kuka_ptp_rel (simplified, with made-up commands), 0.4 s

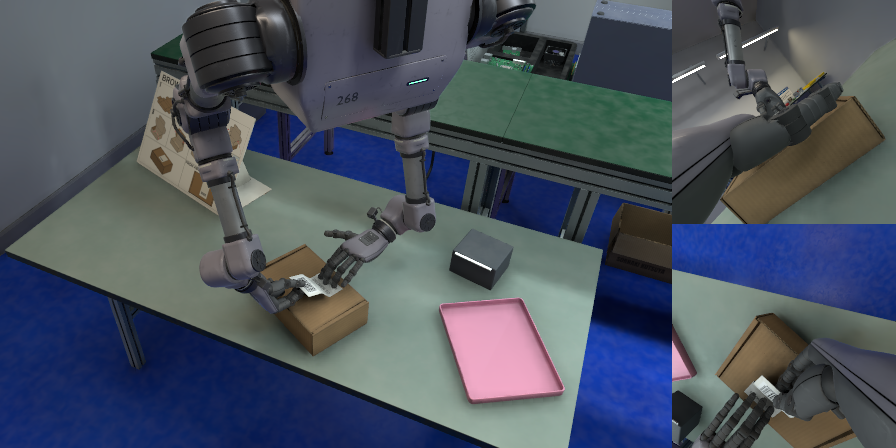R joints -55 -3 93 49 -56 37, -100 -71 115, -19 96 -21, 17 -18 -97, 0, tips 15 41 124, 21 53 125, 5 51 126, -12 43 56, -28 40 51. L joints -43 2 63 95 -65 -160, -134 55 58, 12 -47 -87, -16 86 -48, 47, tips 113 -46 54, 26 -108 124, 5 -108 125, -16 -100 121, -39 -101 104. Torso joints 749. Base. Camera 769 -448 1112, -67 36 -65, 46 89 1

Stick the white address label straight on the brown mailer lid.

R: PTP_REL {A1 -0.31, A2 -0.04, A3 0.50, A4 -0.12, A5 -0.14, A6 0.15}
R: SET_thumb({thumb_x -1.1, thumb_y -13.4, thumb_z 4.6})
R: SET_index({index_x 0.9, index_y 8.3, index_z 2.8})
R: SET_middle({middle_x 0.0, middle_y 7.0, middle_z 3.2})
L: PTP_REL {A1 -0.02, A2 -0.02, A3 0.06, A4 -0.03, A5 0.02, A6 0.03}
L: GRIP(44.2)
L: SET_ring({ring_x 0.1, ring_y 2.1, ring_z 0.9})
